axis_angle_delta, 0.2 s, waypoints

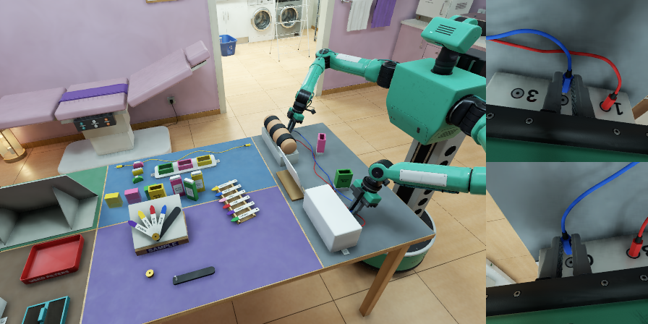R 575 -365 869, 34 -1 -94, 3 100 0, 13. L 593 276 869, 34 -1 -94, 2 100 -1, 13. Base. Camera 1194 844 1732, -20 -75 -63, -95 30 -5

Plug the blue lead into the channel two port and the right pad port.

right position: 1.1 -0.3 0.0; rotation: 0.14 -0.37 -0.92 0.3; gripper: 0.0
left position: 1.1 0.1 0.0; rotation: 0.11 -0.16 0.98 0.2; gripper: 0.0
base: 0.0 -0.1 0.0
